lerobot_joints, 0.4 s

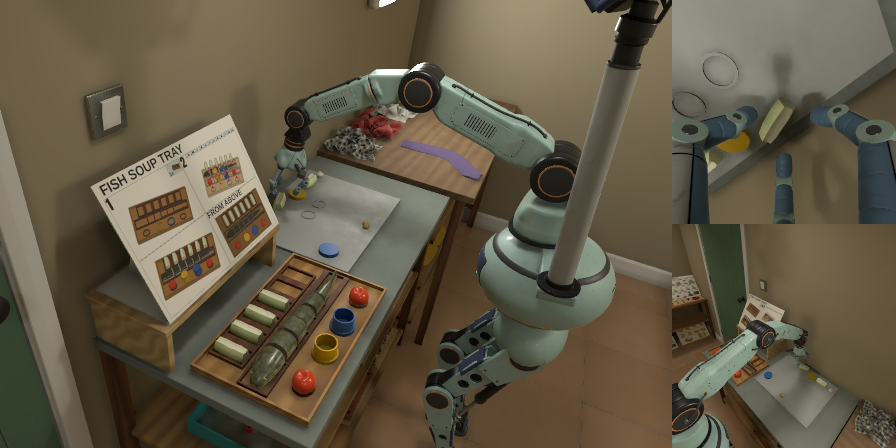R joints -1 59 56 -1 49 -15, 690 13 99, 16 -1 -99, 94 30 15, 58, tips 0 -37 147, 32 19 147, -32 18 146. Torso joints 291. Base. Camera 94 1201 885, 27 -78 -56, -91 -40 11
{"j1.pos": -1.3, "j2.pos": 58.9, "j3.pos": 56.2, "j4.pos": -1.3, "j5.pos": 48.8, "j6.pos": -15.4, "grip.pos": 41, "thumb_x.pos": 0.0, "thumb_y.pos": -37.2, "thumb_z.pos": 146.6, "index_x.pos": 31.9, "index_y.pos": 18.7, "index_z.pos": 146.5, "middle_x.pos": -31.8, "middle_y.pos": 18.5, "middle_z.pos": 146.5, "t1.pos": 291.2, "forward.pos": 0.0, "left.pos": 0.0, "turn_left.pos": 0.0}

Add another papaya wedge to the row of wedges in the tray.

{"j1.pos": 1.1, "j2.pos": 69.4, "j3.pos": 39.8, "j4.pos": 0.1, "j5.pos": 53.7, "j6.pos": -20.5, "grip.pos": 41, "thumb_x.pos": 0.0, "thumb_y.pos": -37.3, "thumb_z.pos": 146.5, "index_x.pos": 32.1, "index_y.pos": 18.9, "index_z.pos": 146.4, "middle_x.pos": -31.8, "middle_y.pos": 18.6, "middle_z.pos": 146.4, "t1.pos": 291.2, "forward.pos": 0.0, "left.pos": 0.1, "turn_left.pos": 0.0}
